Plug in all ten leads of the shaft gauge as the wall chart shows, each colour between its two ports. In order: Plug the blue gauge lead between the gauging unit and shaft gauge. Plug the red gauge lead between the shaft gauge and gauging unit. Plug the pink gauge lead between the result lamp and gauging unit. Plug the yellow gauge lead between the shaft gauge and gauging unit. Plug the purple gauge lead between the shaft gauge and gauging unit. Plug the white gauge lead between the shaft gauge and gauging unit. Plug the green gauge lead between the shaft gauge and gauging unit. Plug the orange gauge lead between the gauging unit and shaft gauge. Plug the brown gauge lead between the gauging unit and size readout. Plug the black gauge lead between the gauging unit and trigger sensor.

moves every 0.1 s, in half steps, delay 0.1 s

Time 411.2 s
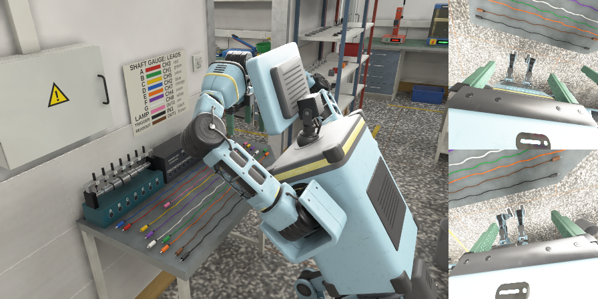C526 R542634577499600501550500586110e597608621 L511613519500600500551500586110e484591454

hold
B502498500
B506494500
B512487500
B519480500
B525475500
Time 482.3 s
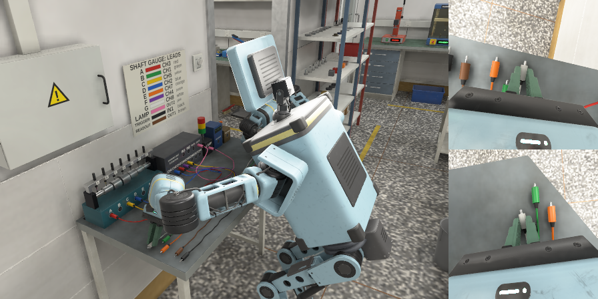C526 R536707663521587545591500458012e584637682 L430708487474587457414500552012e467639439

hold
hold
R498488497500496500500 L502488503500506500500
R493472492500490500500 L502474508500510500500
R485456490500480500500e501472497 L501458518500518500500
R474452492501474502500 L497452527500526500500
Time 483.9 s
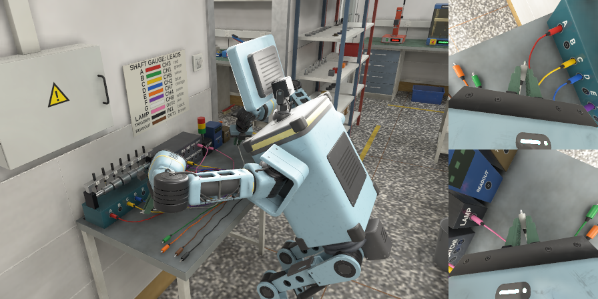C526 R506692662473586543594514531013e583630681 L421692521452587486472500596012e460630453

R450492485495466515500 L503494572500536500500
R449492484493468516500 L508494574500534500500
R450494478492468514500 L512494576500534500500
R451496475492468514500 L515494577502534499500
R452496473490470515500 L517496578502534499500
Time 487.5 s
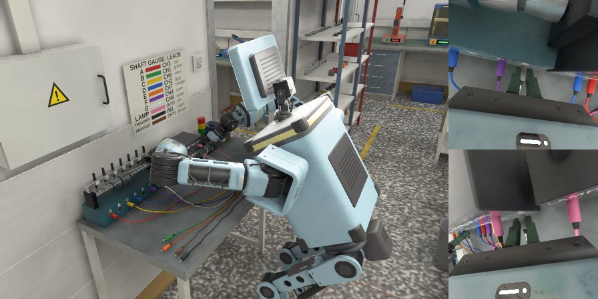C526 R465698644435575488544550574013e570640679 L423699576457587526552500585012e450632487

R492500507501502502500 L493498504
R499500503 L498498501501498502500
R502500499e503494501 L503498498500498500500
R503500498500500500500 L502498496500500500500
hold
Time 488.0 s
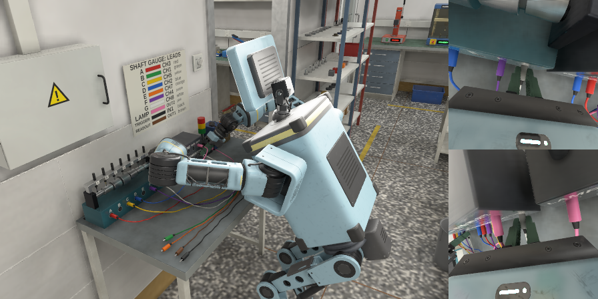C526 R465698644435575489544550574013e570639679 L423699576457586526552500586012e450632486

hold
L502498499500500500500
hold
hold
hold
L502498499
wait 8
R503500498500500500510 L500500500500500500510
R503500498500500500508
hold
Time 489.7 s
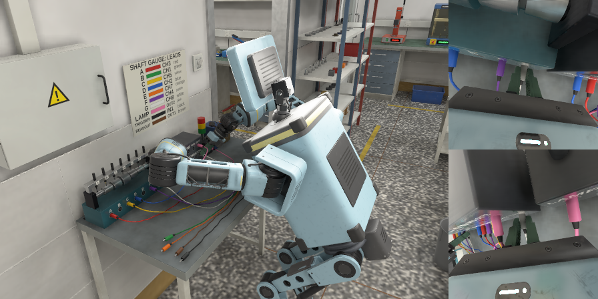C526 R466698644434575489544550574021e570639679 L423699575457586526552500585021e450632486

hold
R505496501499502498500 L503494498500498500500
R514486504500506500500 L511484491500494500500
R526472508502512499500 L518472483500488500500
R540462514503520498500 L523462473500480500500
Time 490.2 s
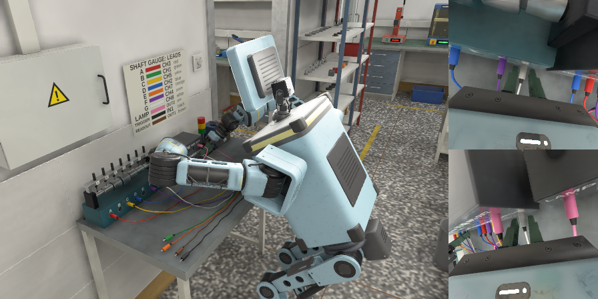C526 R468696645434575491547550573021e573638680 L425697574456586525549500587022e450630485

R551460516505526497500 L522460459500472500500
R558472520506530494500 L517470446500468500500
R558482524507534492500 L510482438499466498500
R556490525508534491500 L508492438499466498500
R555494523508534491500e517486502 L509496437500466500500
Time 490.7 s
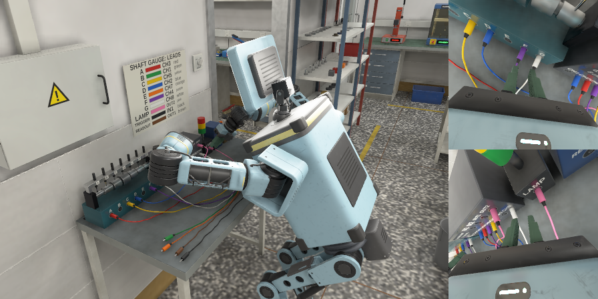C526 R483688650438578512567544560021e582634681 L429689561452587512524499597022e452627477

R559498521508534491500e511482498 L509498437498466501500
R559498521507534489500 L509498437497466499500
R559500521505534488500 L511500436499466498500e508494474
R559504521505534488500 L511502436500466500500
R560502520505534488500 L510500438500466500500
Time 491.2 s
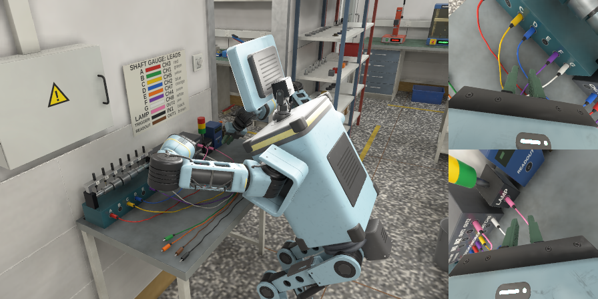C526 R498688656454582534586534537021e586631681 L432689544450587496492500600022e454626469

R560502520505534488503 L511502436500466500500
R560500520504534486500 L511502436500466500500
R561502518502534487500 L512502437498466501500
R561502518502534487500 L512502437497464499500
R561504518502534487500 L512502437499464498500
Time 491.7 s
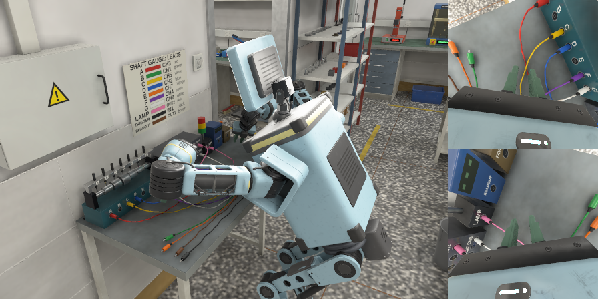C526 R517689662479585549598521505024e588631681 L435689525454586479458500591022e457628460

R561504518499534487500 L512504437500466500500
R561504518499534487500e516496500 L512504437500466500500e515504466
R562504515499534487500 L513504439500466500500
R562504515497534488500 L515506438500466500500
R562508515496534489500 L514508436500466500500
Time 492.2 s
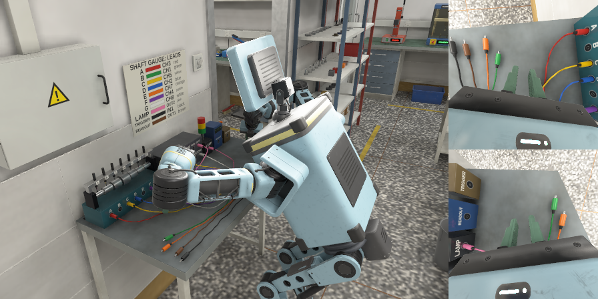C526 R533690666505586550596510474024e593631682 L439691508463587466431499572022e461630450

R559508514496534489500 L513508439499468498500
R558508512496532489500 L513508444497470499500
R548506511497526490500 L510508453498474501500
R535504508499518494500 L507506468500482500500
R518504503500512496500 L503504482500490500500
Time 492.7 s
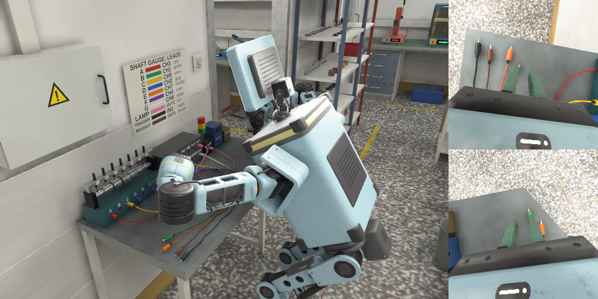C526 R546692669523587544587501451024e600634682 L441692495473587458416500554022e466635441

R507506500 L500506493
R501508502 L499508498
hold
R500502500 L501502502
hold
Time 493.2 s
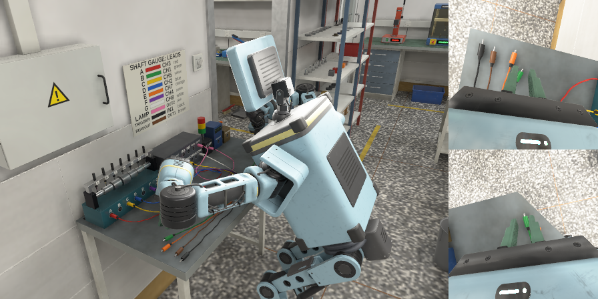C526 R548693669526586543585500448024e600635682 L442694493474587457414500551022e466635441

hold
hold
R500508500500498500500 L500504500500504500500
R499516498 L503510501500510500500
R501528497500496500500 L505518504500518500500
R501538497500492500500e496506500 L507524508500528500500
